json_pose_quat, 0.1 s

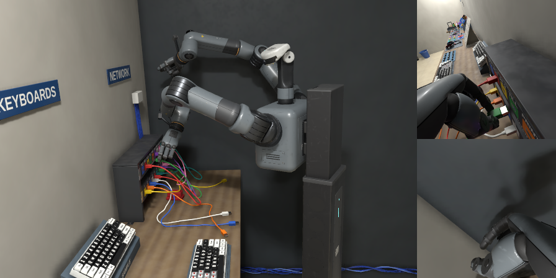R 705 -30 559, 84 35 -42, 26 -93 -27, 9, tips 26 28 124, 25 64 125, 6 44 75, -13 40 67. L 524 235 202, 33 17 -93, 51 -86 2, 1, tips 22 -34 124, 25 -59 124, 6 -43 75, -13 -40 67. Base. Camera -502 1408 674, 54 -81 -25, -84 -54 -5
{"right": {"position": [0.705, -0.030, 0.559], "rotation": [0.183, -0.841, -0.042, -0.508], "gripper": 0.009, "thumb": [0.026, 0.028, 0.124], "index": [0.025, 0.064, 0.125], "middle": [0.006, 0.044, 0.075], "ring": [-0.013, 0.040, 0.067]}, "left": {"position": [0.524, 0.235, 0.202], "rotation": [0.039, -0.946, -0.263, -0.183], "gripper": 0.001, "thumb": [0.022, -0.034, 0.124], "index": [0.025, -0.059, 0.124], "middle": [0.006, -0.043, 0.075], "ring": [-0.013, -0.040, 0.067]}, "base": [0.000, 0.000, 0.000]}

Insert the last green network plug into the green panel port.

{"right": {"gripper": 0.010, "thumb": [0.025, 0.028, 0.124], "ring": [-0.013, 0.041, 0.067]}, "left": {"position": [0.525, 0.236, 0.201], "rotation": [0.033, -0.947, -0.271, -0.169], "gripper": 0.000, "thumb": [0.025, -0.054, 0.117], "index": [0.023, -0.044, 0.118]}}
